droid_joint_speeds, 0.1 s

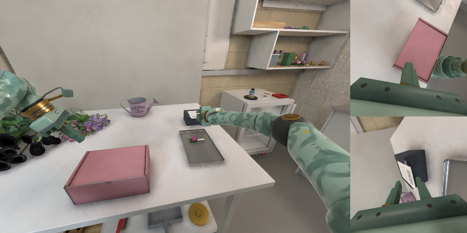R joints 99 48 -111 58 45 -20 -13, 770 -474 995, 90 -14 -42, -41 13 -90, 38. L joints 94 16 -50 50 130 -127 -10, 634 114 1092, -1 -47 -88, -100 -2 2, 0. Torso joints 294. Base. Head -24 27. Camera 168 -38 1360, 81 -37 -45, -41 -91 0

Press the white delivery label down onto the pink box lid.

[-0.02, -0.35, -0.33, -0.62, 0.49, 0.41, -0.38, 0.65, 0.00, -0.01, 0.00, -0.02, 0.00, 0.00, -0.01, 1.00, 0.000, 0.000, 0.000, 0.00, 0.00, 0.00]
